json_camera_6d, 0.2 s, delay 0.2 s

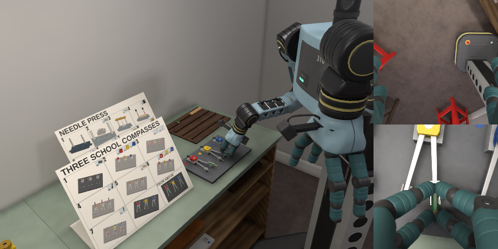R 172 117 1307, -27 71 66, 55 -45 71, 0, tips 19 -8 130, 19 6 131, -19 7 131, -19 -9 132. L 225 94 503, 5 86 51, -17 -49 85, 112, tips 19 66 131, 19 -66 131, -19 -66 131, -19 66 131. Base. Camera 814, -5 -86 -51
{"right": {"position": [0.172, 0.117, 1.307], "rotation": [-0.791, -0.550, 0.267, 0.550, -0.448, 0.705], "gripper": 0.000, "thumb": [0.019, -0.008, 0.130], "index": [0.019, 0.006, 0.131], "middle": [-0.019, 0.007, 0.131], "ring": [-0.019, -0.009, 0.132]}, "left": {"position": [0.225, 0.094, 0.503], "rotation": [-0.985, 0.126, -0.120, -0.167, -0.494, 0.853], "gripper": 0.112, "thumb": [0.019, 0.066, 0.131], "index": [0.019, -0.066, 0.131], "middle": [-0.019, -0.066, 0.131], "ring": [-0.019, 0.066, 0.131]}, "base": [0.000, 0.000, 0.000]}

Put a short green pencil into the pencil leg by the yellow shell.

{"right": {"position": [0.172, 0.117, 1.307], "rotation": [-0.791, -0.550, 0.268, 0.550, -0.447, 0.706], "gripper": 0.016, "thumb": [0.019, -0.017, 0.131], "index": [0.019, 0.016, 0.132], "middle": [-0.019, 0.014, 0.131], "ring": [-0.019, -0.014, 0.132]}, "left": {"position": [0.225, 0.094, 0.503], "rotation": [-0.985, 0.126, -0.121, -0.168, -0.494, 0.853], "gripper": 0.112, "thumb": [0.019, 0.066, 0.131], "index": [0.019, -0.066, 0.131], "middle": [-0.019, -0.066, 0.131], "ring": [-0.019, 0.066, 0.131]}, "base": [0.000, 0.000, 0.000]}
